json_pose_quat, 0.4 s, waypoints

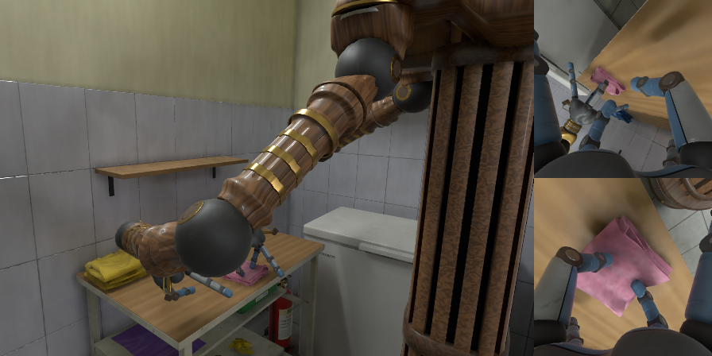R 576 3 31, 0 0 -100, -10 99 0, 49, tips 0 -35 179, 146 0 158, -1 34 178, -146 0 157. L 554 285 109, 0 -71 -71, 0 71 -71, 40, tips 0 29 179, 145 0 159, 0 -30 179, -146 0 158. Base. Camera -132 897 592, 56 -81 -17, -82 -58 3
{"right": {"position": [0.576, 0.003, 0.031], "rotation": [0.000, -0.052, 0.999, 0.001], "gripper": 0.049, "thumb": [0.000, -0.035, 0.179], "index": [0.146, 0.000, 0.158], "middle": [-0.001, 0.034, 0.178], "ring": [-0.146, 0.000, 0.157]}, "left": {"position": [0.554, 0.285, 0.109], "rotation": [0.002, -0.001, 0.923, -0.384], "gripper": 0.040, "thumb": [0.000, 0.029, 0.179], "index": [0.145, 0.000, 0.159], "middle": [0.000, -0.030, 0.179], "ring": [-0.146, 0.000, 0.158]}, "base": [0.000, 0.000, 0.000]}

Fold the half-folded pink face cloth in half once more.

{"right": {"position": [0.566, 0.003, 0.029], "rotation": [-0.001, -0.048, 0.999, -0.001], "gripper": 0.052, "middle": [0.002, 0.036, 0.179], "ring": [-0.147, 0.000, 0.156]}, "left": {"position": [0.554, 0.286, 0.110], "index": [0.146, 0.000, 0.158], "middle": [0.000, -0.031, 0.178], "ring": [-0.146, 0.000, 0.157]}, "base": [0.000, 0.000, -0.001]}
